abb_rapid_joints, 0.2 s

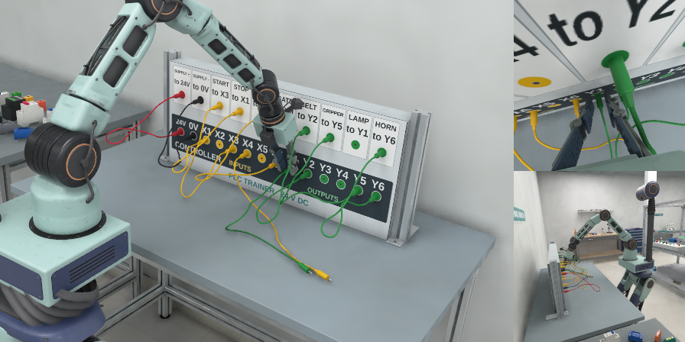R joints 3 36 -19 99 45 24 -50, 649 -165 132, 47 -4 -88, -7 -100 0, 27. Torso joints 347. Base. Camera -715 -863 796, 79 46 -41, 52 -85 6
MoveAbsJ [3.5,36.4,-19.0,98.8,44.7,24.1,-49.9], vmax, fine, tool0;
g_MoveTo 27.3;
Set_torso [346.5];
Set_base [0.0,0.0,0.0];

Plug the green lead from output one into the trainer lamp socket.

MoveAbsJ [3.0,33.5,-19.6,100.7,43.9,24.7,-49.5], vmax, fine, tool0;
Set_base [0.1,0.0,0.0];
